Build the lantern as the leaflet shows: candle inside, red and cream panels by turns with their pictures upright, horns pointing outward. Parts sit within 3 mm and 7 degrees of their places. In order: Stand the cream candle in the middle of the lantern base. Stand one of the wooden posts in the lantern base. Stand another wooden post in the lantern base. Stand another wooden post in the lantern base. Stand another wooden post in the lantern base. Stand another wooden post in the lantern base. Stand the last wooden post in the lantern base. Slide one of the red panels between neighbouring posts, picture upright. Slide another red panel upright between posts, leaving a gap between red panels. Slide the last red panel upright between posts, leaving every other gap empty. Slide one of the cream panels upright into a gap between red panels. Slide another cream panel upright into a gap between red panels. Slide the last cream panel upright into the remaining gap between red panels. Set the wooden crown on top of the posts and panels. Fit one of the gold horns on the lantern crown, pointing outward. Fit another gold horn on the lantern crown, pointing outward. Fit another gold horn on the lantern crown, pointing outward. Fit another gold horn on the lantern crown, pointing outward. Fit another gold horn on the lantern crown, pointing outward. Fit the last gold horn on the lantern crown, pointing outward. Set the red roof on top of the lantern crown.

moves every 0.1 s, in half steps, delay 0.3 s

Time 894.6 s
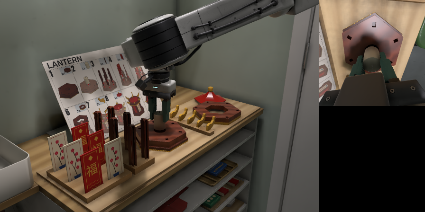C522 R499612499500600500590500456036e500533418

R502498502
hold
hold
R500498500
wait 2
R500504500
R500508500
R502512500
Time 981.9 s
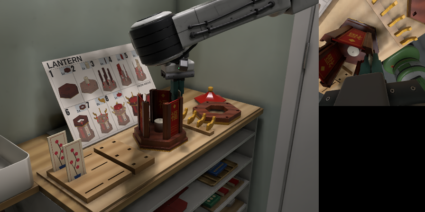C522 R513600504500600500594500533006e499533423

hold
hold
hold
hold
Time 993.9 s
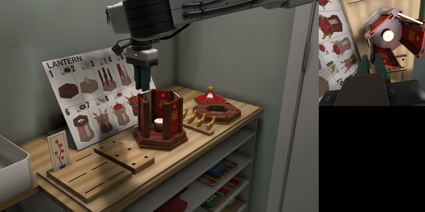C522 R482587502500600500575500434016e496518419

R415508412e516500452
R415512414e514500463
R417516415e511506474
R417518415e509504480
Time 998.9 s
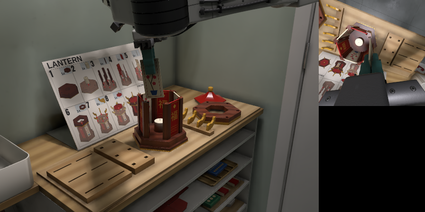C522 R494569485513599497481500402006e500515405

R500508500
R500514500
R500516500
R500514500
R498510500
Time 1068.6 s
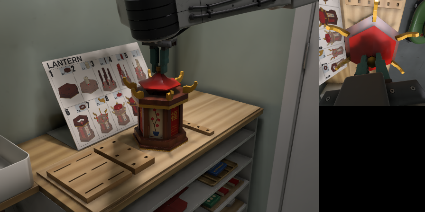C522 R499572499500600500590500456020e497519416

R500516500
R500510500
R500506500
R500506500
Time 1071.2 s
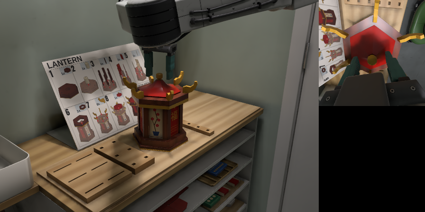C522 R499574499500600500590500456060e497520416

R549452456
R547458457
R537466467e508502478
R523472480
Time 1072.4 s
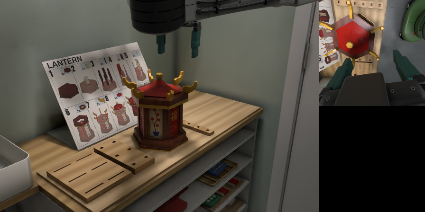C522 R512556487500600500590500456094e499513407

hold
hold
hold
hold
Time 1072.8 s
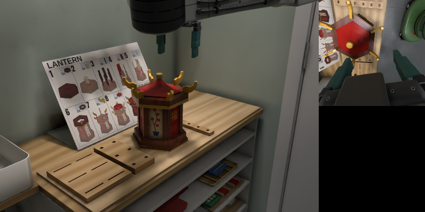C522 R512556487500600500590500456094e499513407

done
